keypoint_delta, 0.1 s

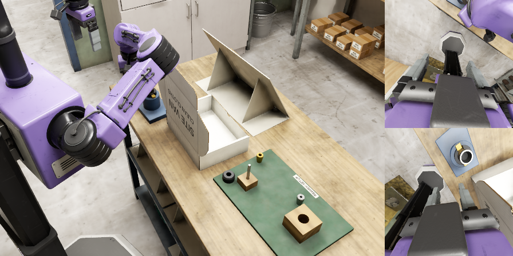R -231 870 1141, 1 100 0, 98 -1 19, 48. L -358 649 1086, 0 100 0, 73 0 -69, 94. Base. Camera 1056, -1 70 72, 100 2 0

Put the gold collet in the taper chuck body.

R530512440498500499498501498 L502500499499500500499500500 B500500500
